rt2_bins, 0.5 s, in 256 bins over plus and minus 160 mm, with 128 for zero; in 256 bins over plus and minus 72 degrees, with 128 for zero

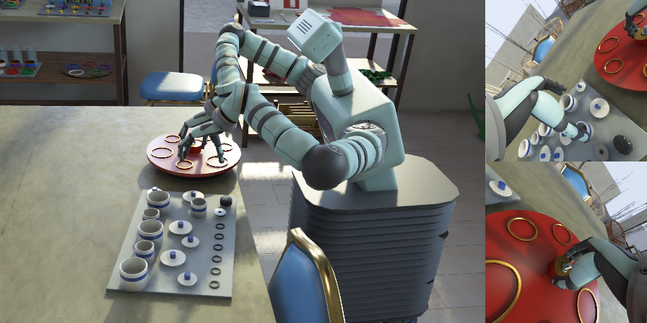R 557 -72 65, 0 0 -100, 98 -22 0, 35, tips 13 16 104, 17 64 105, 3 63 105. L 558 169 150, 0 0 -100, -97 26 0, 81, tips 12 10 103, 18 -88 105, 3 -90 106. Base. Camera 675 1303 765, -17 -86 -48, -99 16 7

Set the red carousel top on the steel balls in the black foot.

0 128 128 126 128 128 128 124 126 107 133 129 143 130 128 138 130 128 128 128 128 128 128 0 128 128 128 128 128 128 128 128 128 128 128 128
